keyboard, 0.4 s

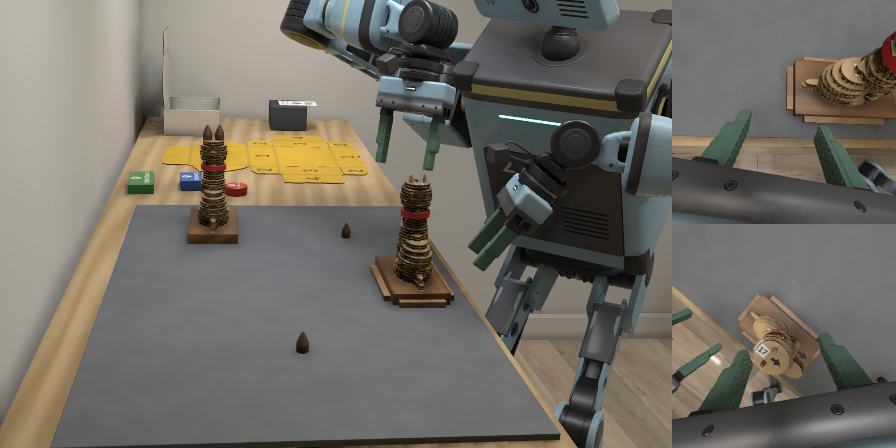R 120 298 1321, -13 97 -23, -87 0 49, 70. L 231 411 1213, -57 82 3, 5 0 100, 67. Base. Camera 515, 1 30 96, 100 -4 0

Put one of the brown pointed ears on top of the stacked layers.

R> a109 f25 s9 e2 l1 x1 L> a9 r2 w75 e5 x28
